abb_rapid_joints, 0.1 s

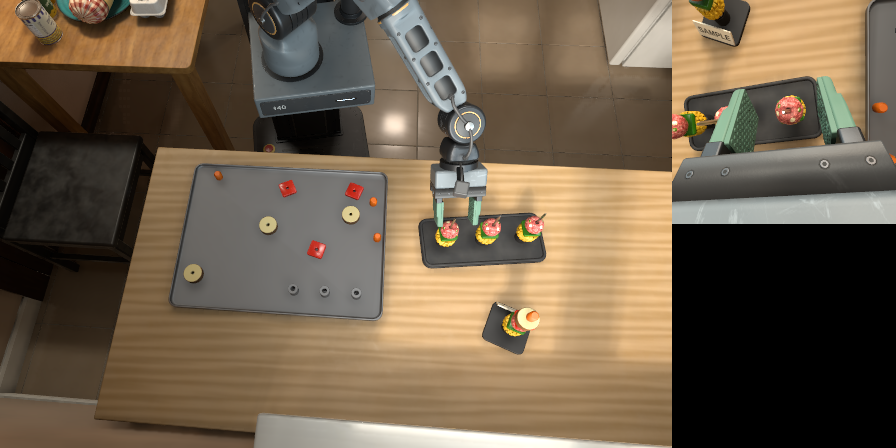R joints -38 34 95 -65 32 -85, 577 292 1012, 71 -5 -70, -8 -100 0, 56. Torso joints 522. Camera 882 50 1865, -35 1 -94, 12 99 -4
MoveAbsJ [-38.2,33.6,95.2,-65.4,31.9,-85.2], vmax, fine, tool0;
g_MoveTo 56.4;
Set_torso [522.4];

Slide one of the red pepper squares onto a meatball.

MoveAbsJ [-37.8,26.1,103.4,-65.9,34.2,-81.9], vmax, fine, tool0;
